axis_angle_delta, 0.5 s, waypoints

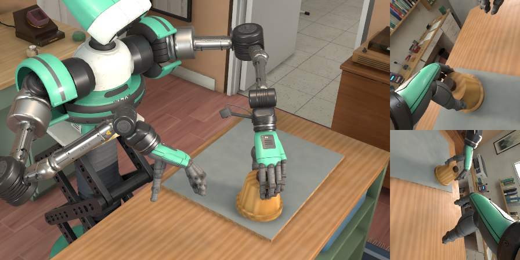R 519 -177 1039, 30 -17 -94, 49 87 1, 93, tips 15 -8 124, 21 98 127, 4 102 125, -12 102 122, -27 100 104. L 589 64 972, 0 -1 -100, -80 60 -1, 82, tips 16 0 125, 21 -97 126, 4 -98 125, -13 -94 122, -28 -94 107. Base. Camera 1215 -888 1877, -56 62 -55, 73 69 3

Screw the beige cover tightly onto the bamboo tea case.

right position: 0.1 0.0 0.0; gripper: 9.4; thumb: 0.0 0.0 0.0; index: 0.0 0.4 -0.1; middle: 0.0 0.0 0.0; ring: 0.0 0.0 0.0; little: 0.0 0.1 0.0
left position: -0.1 0.1 -0.7; rotation: 0.00 -0.02 -1.00 19.1; gripper: 6.7; thumb: 0.1 -3.5 -0.3; index: 0.0 2.0 0.1; middle: 0.0 1.4 -0.1; ring: 0.0 0.5 0.0; little: 0.0 0.0 0.0
base: 0.0 0.0 0.0
